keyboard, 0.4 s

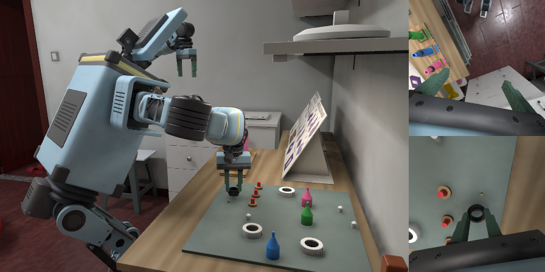R 87 427 986, 0 100 0, -100 0 3, 30. L -87 74 1559, 0 100 0, -60 0 80, 110. Base. Camera 476, -1 24 97, 100 3 0

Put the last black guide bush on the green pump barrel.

R> d24 r52 w57 x29
